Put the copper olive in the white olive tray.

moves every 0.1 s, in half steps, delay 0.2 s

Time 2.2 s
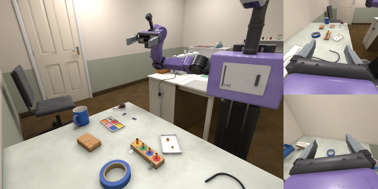C522 R495511418453515413412492546094e531554532 L585570321425523562566523572094e684526340

hold
R501510496503500497500
R503526486508500495500
R506554472515500489500
R507582458523500483500
R510606446531502475500
R510618440536504473492
R509624437538506472500
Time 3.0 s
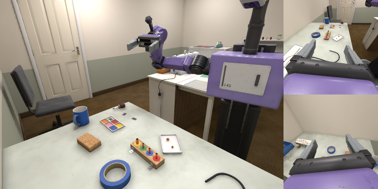C522 R496521413454527415411494546094e529551529 L585570321425523562566523572094e684526340

R511622436538506474482
R510622435536506473500
R511620436536508473488
R511620436533510474500
R513618437532512478488
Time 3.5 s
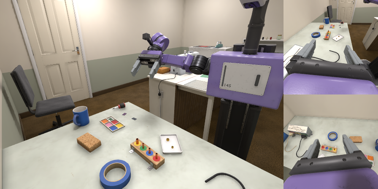C522 R498547399460557428413500548063e522540517 L585570321425523562566523572094e684526340

R514616435529512481500
R516614435526510482488
R516614435523510485500
R514616439519508488489e488498401
R509618442516508491500e490514407
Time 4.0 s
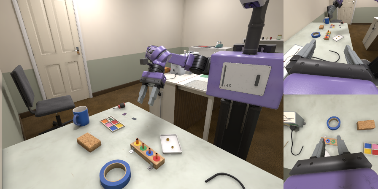C522 R501573385466578447417502556039e517532496 L585570321425523562566523572094e684526340

R505620448513506494500
R500614455510504495500
R496602466506502496500
R494580476503500497500
R494554487501500498500
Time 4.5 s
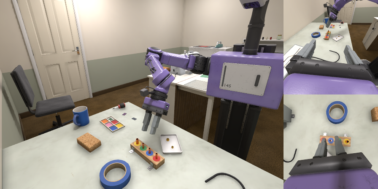C522 R502598373468585458420500560028e516536478 L585570321425523562566523572094e684526340

R497528492
hold
hold
hold
hold
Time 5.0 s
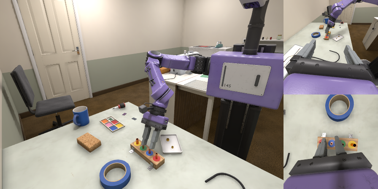C522 R501607371469586459420500560028e516539475 L585570321425523562566523572094e684526340

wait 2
R500512500500500500497
R500524500500500500496
R502536501500500500496
R502538501500500500496
R502532501
R500524500
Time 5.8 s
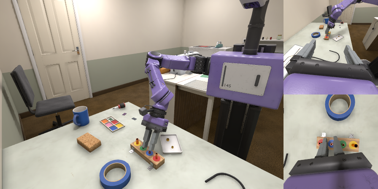C522 R501611371469586459420500560020e516541474 L585570321425523562566523572094e684526340

hold
hold
hold
R502500501500500500496
hold
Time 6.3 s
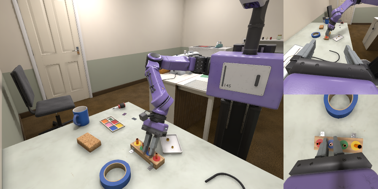C522 R501615371469586459420500560020e516542473 L585570321425523562566523572094e684526340

R499502502500500500496
hold
R500500500500500500497
R500500500
R500500500500500500497
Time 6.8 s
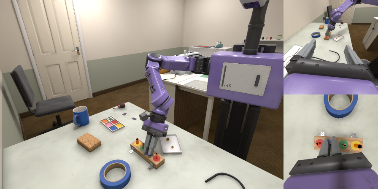C522 R501616371470586459420500560009e515542473 L585570321425523562566523572094e684526340

hold
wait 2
R500494500
R500486500
R500474500
R500464500
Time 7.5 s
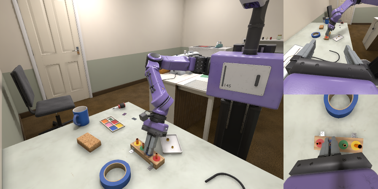C522 R501615371470586459420500560009e516542473 L585570321425523562566523572094e684526340

R500458500
R503454503
R517454513500496500500
R536458529502490501500
R563472547503478499500
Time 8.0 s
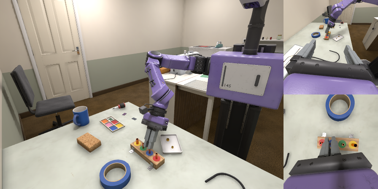C522 R502606371470586459420500560009e516538475 L585570321425523562566523572094e684526340

R583490563503468499500
R595508570505460498500
R595522570505458498500
R582546559505458498500
R566566546503464497500
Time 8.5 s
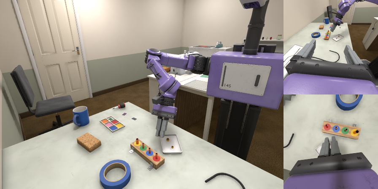C522 R519604384480587455408499540009e515537489 L585570321425523562566523572094e684526340

R541570528503474499500
R520558514
R507536505
hold
hold
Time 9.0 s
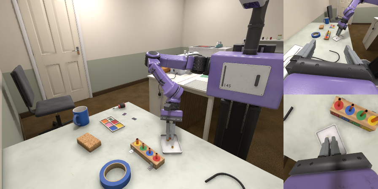C522 R527616390488588454403499524009e515542493 L585570321425523562566523572094e684526340

hold
R500508500
R500514500
R500520500
R500518500
R500514500
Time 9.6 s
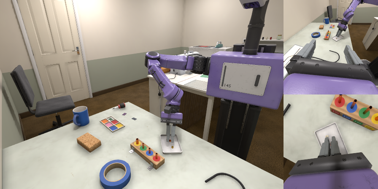C522 R527619390488588454403500524009e515542492 L585570321425523562566523572094e684526340

R500510500
hold
hold
R500500500
hold
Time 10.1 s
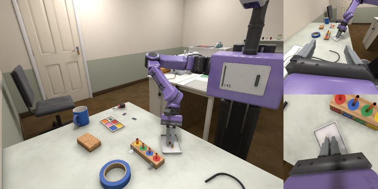C522 R527621390488588454403500524009e515543492 L585570321425523562566523572094e684526340

R500500500
R500500500500500500509
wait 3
R500496500
R500482500
R501462503500500500508
R503432508
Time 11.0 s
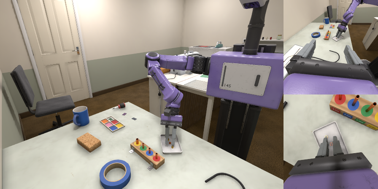C522 R527621390488588454403500524018e515543492 L585570321425523562566523572094e684526340

R504410517500500500517
R509400533
R511406549501500498506
R511426549
R509448538
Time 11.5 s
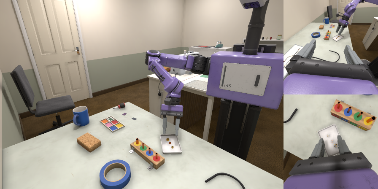C522 R528603394488588453403500524050e517539501 L585570321425523562566523572094e684526340

R505472521
hold
hold
hold
hold
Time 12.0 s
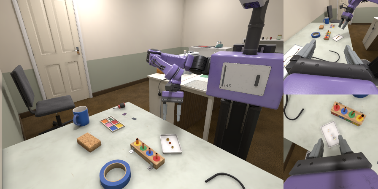C522 R530596399489588454403500524050e518539507 L585570321425523562566523572094e684526340

hold
hold
hold
hold
hold
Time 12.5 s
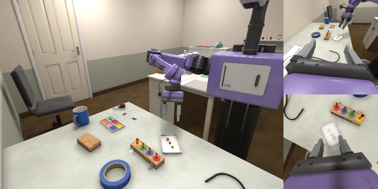C522 R530596399489588454403500524050e518539507 L585570321425523562566523572094e684526340

hold
hold
hold
hold
hold
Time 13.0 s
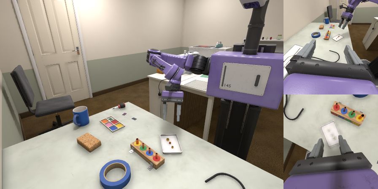C522 R530596399489588454403500524050e518539507 L585570321425523562566523572094e684526340

done
